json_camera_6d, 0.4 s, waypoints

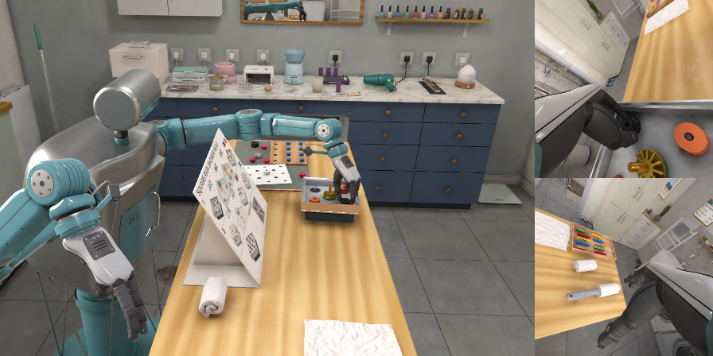R -234 208 741, -1 90 44, 71 32 -63, 96, tips 15 -12 123, 21 106 124, 4 106 125. L 239 67 1438, -1 90 44, -63 -35 70, 17, tips 15 -24 124, 15 -68 126, 7 -44 63. Base. Camera 1588, 1 -90 -44
{"right": {"position": [-0.234, 0.208, 0.741], "rotation": [0.709, -0.303, 0.637, 0.705, 0.319, -0.633], "gripper": 0.096, "thumb": [0.015, -0.012, 0.123], "index": [0.021, 0.106, 0.124], "middle": [0.004, 0.106, 0.125]}, "left": {"position": [0.239, 0.067, 1.438], "rotation": [-0.779, 0.266, -0.568, -0.627, -0.349, 0.697], "gripper": 0.017, "thumb": [0.015, -0.024, 0.124], "index": [0.015, -0.068, 0.126], "middle": [0.007, -0.044, 0.063]}, "base": [0.000, 0.000, 0.000]}

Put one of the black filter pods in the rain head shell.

{"right": {"position": [-0.234, 0.208, 0.741], "rotation": [0.709, -0.303, 0.637, 0.705, 0.319, -0.633], "gripper": 0.096, "thumb": [0.015, -0.012, 0.123], "index": [0.021, 0.106, 0.124], "middle": [0.004, 0.106, 0.125]}, "left": {"position": [0.240, 0.040, 1.424], "rotation": [-0.779, 0.266, -0.567, -0.627, -0.349, 0.697], "gripper": 0.024, "thumb": [0.015, -0.018, 0.124], "index": [0.015, -0.075, 0.126], "middle": [0.007, -0.044, 0.067]}, "base": [0.000, 0.000, 0.000]}
